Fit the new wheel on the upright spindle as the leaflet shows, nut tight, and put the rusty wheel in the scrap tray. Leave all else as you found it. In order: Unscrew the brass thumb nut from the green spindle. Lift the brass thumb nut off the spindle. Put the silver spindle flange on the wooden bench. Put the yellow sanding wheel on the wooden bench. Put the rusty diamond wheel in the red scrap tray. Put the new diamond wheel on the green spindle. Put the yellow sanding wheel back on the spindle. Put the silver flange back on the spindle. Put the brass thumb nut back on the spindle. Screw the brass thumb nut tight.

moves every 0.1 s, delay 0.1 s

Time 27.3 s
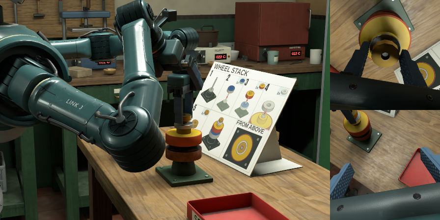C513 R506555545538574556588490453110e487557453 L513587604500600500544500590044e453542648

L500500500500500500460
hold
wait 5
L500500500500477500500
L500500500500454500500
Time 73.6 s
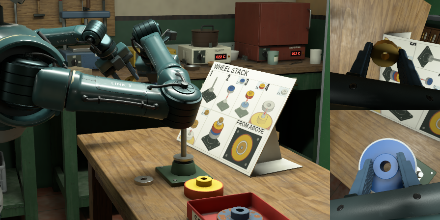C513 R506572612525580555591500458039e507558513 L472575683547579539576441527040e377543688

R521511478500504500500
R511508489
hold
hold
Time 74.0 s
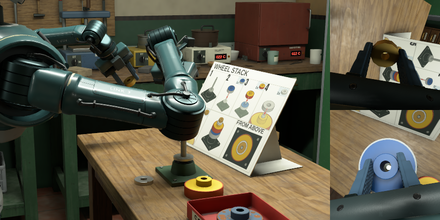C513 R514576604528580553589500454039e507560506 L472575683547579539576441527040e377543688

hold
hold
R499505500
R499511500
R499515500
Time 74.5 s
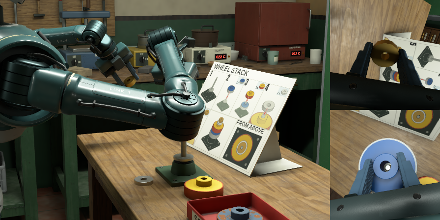C513 R513577604528580553589500454039e507562506 L472575683547579539576441527040e377543688

R499515500
R499519500
R500524500
R500529499
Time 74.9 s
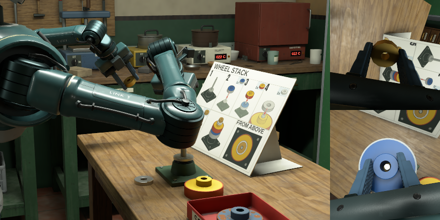C513 R513584605528580553589500454039e506565505 L472575683547579539576441527040e377543688

R500532499
R500532500
R501531500
R500526499
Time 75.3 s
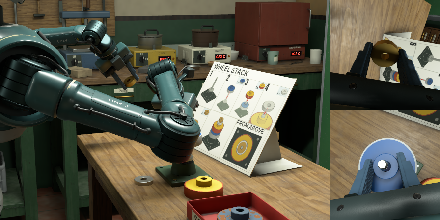C513 R513597605528580554589500454039e504571503 L472575683547579539576441527040e377543688

R500518499
R500509499
R500502500
hold
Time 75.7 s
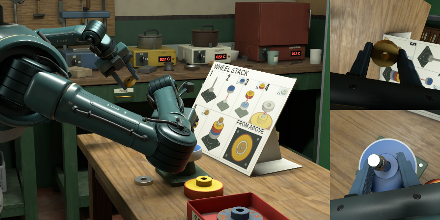C513 R513605605528580554589500454039e502575502 L472575683547579539576441527040e377543688

hold
R500502500499501500527
hold
hold
hold
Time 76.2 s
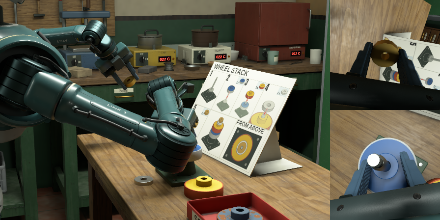C513 R513606605528580553588500453053e502575502 L472575683547579539576441527040e377543688

hold
hold
R499491498
R498475496
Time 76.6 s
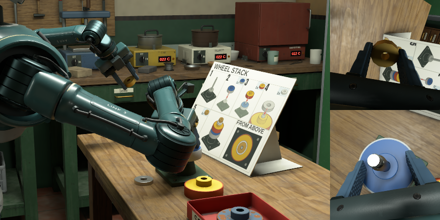C513 R513605604528580553588500453066e502575502 L472575683547579539576441527040e377543688

R497460494
R495452493500499500500e509475500
R498454486500500500500e508475493
R503465473500503500500
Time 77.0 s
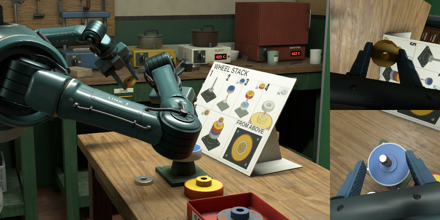C513 R512588602528580553589500454066e505568502 L472575683547579539576441527040e377543688

R509482461500506501500
R514498454500507501500
R516513452500508500500
R516524455500509500500
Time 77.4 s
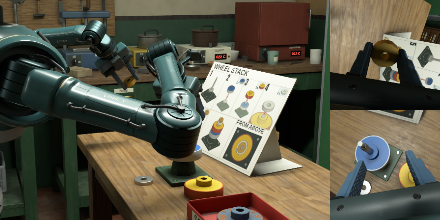C513 R517584582533580550583500445066e503564484 L472575683547579539576441527040e377543688

R514534462500509500500
R510543473500509500500
R506546483500508500500
R504540491500506500500
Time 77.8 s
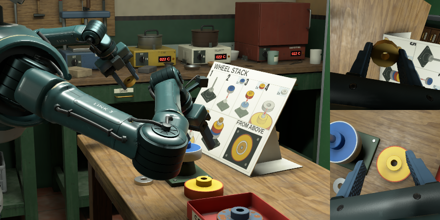C513 R521600570539580546576500435066e496570471 L472575683547579539576441527040e377543688

R502528495499504500500
R501513498
R500503499500501500500
hold
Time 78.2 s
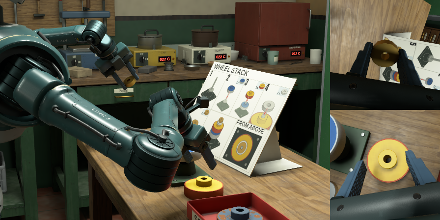C513 R522608569541580544573500432066e494573470 L472575683547579539576441527040e377543688

hold
R504509504
R508517508
R508521508e501506507
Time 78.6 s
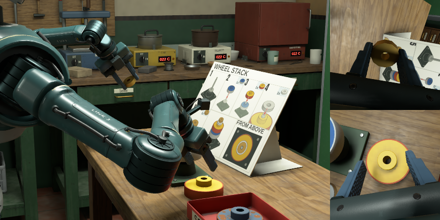C513 R523610570541580544573500432066e494573471 L472575683547579539576441527040e377543688

R505519505
R503517503
R502516502
R501510501
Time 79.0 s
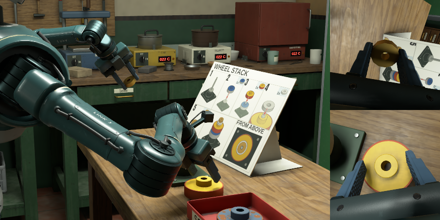C513 R525618572541580544573500432066e494576473 L472575683547579539576441527040e377543688

hold
hold
R500500500500500500460
R500500500500500500460
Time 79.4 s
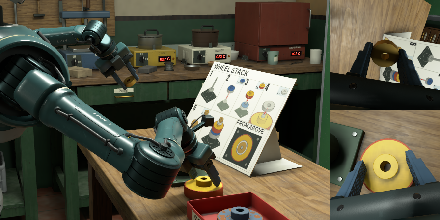C513 R525620572541580544573500432061e493577474 L472575683547579539576441527040e377543688

R500500500500500500460
R500500500500500500460
R500500500500500500460
R500500500500500500490
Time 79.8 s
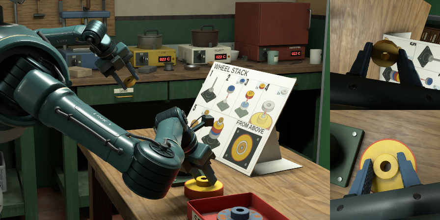C513 R525620572541580544573500432040e493577474 L472575683547579539576441527040e377543688

R500500500500500500490
R500500500500500500490
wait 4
R500482500500498500500
R499463500500497500500
R499448501500496499500
R499443501500495499500
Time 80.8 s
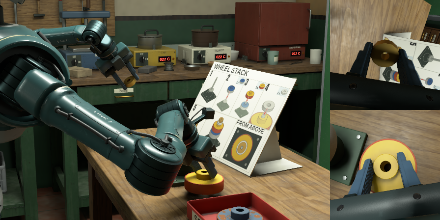C513 R525613572540580545575500433040e495574473 L472575683547579539576441527040e377543688

R499440500500494500500
R498441502500494500500e511473504
R495444510501494500500
R492450520501493500500
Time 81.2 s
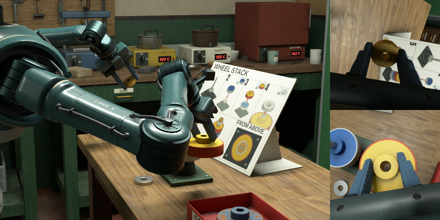C513 R525589572536580547580500439040e499564474 L472575683547579539576441527040e377543688

R488463534500493500500
R484477546500493500500
R482490553500494500500
R482497552500495499500
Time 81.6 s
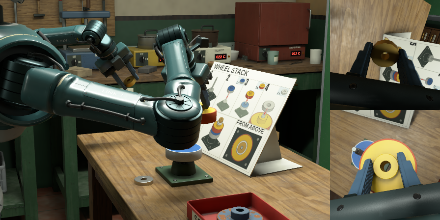C513 R520573586531580551585500448040e506558489 L472575683547579539576441527040e377542688

R485505542501496499500
R490511528501497500500
R495510513
hold
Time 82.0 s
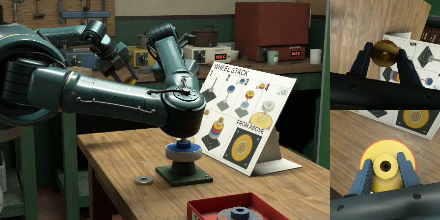C513 R514574604528580553588500453040e507559506 L472575683547579539576441527040e377542688

hold
hold
R500505500
R500511500
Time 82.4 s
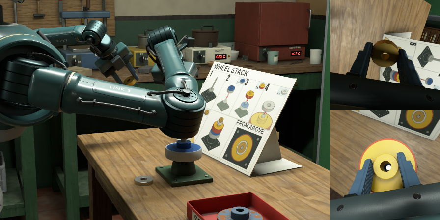C513 R513576605528580553589500453040e507559507 L472575683547579539576441527040e377542688

R500514499
R500514499
R499516500
R500519500
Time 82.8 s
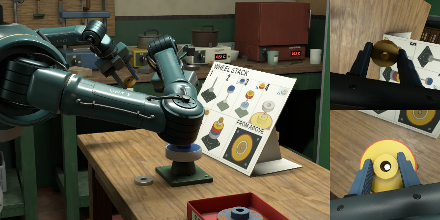C513 R513582605528580553589500454040e507562505 L472575683547579539576441527040e377542688

R500523500
R500525500
R500522499
R500516499
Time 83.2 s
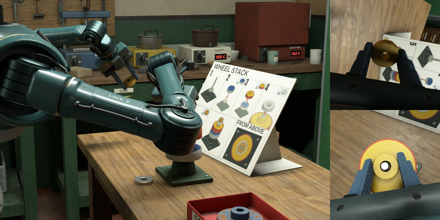C513 R513592605528580553589500454040e505567504 L472575683547579539576441527040e377542688

R500507500
R500502500
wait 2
R500501500
R500501500500500500527
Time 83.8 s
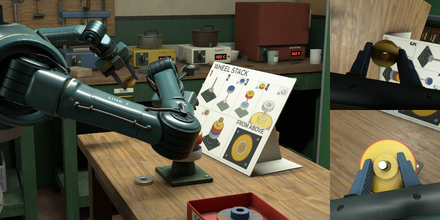C513 R513594605528580553589500454040e505569503 L472575683547579539576441527040e377542688

hold
R500500500
hold
hold
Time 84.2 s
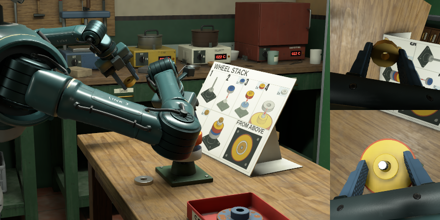C513 R513595605528580553589500454067e505569503 L472575683547579539576441527040e377542688

hold
R500497499500500500509
R497483495
R493468490
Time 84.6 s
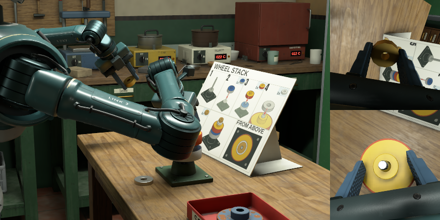C513 R513594604528580553589500454076e505568503 L472575683547579539576441527040e377542688

R481467484500499500500
R468478480500498500500
R458496478499497500500
R453512479499496500500e498505487
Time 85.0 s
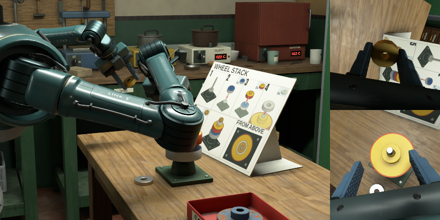C513 R504582597527580554589500455076e506564499 L472575683547579539576441527040e377542688

R457529482499495500500
R465541486500495500500
R476550490500496500500
R486553495500496500500
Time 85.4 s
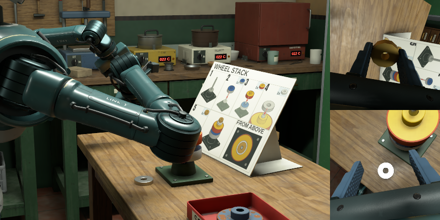C513 R487595590524580556592500461076e502573493 L472575683547579539576441527040e377543688

R493549497500496500500
R496540498500497501500
R498523499
R499507500500499500500
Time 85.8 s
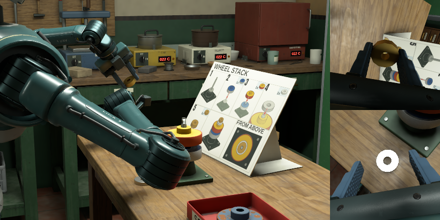C513 R484612589521580557594500465076e498580488 L472575683547579539576441527040e377543688

hold
hold
R502509505
R504518509
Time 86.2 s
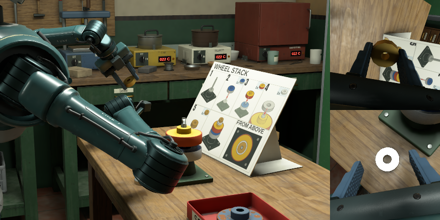C513 R484614589520580557594500466076e497581488 L472575683547579539576441527040e377543688

R504521509
R503519507
R501518505e498505503
R501516503
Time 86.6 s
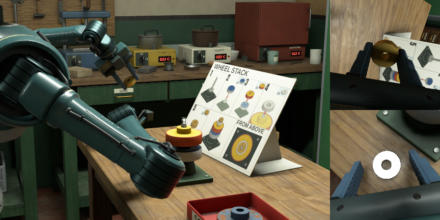C513 R485622592520580557594500466076e496584490 L472575683547579539576441527040e377543688

R501509501
hold
hold
R500500500500501500460
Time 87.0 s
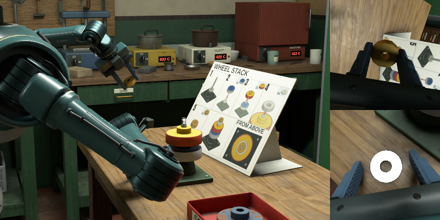C513 R485626593520580557594500466076e495585490 L472575683547579539576441527040e377543688

R500500500500501500460
R500500500500500500460
R500500500500499500460
R500500500500500500460
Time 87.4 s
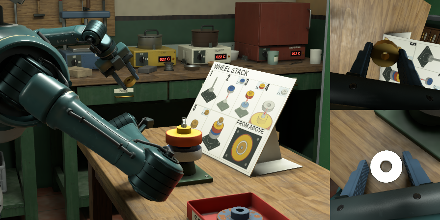C513 R485626593521580557594500466052e495585490 L472575683547579539576441527040e377543688

R500500499500500500490
R500500500500500500490
R500500500500500500490
hold
hold
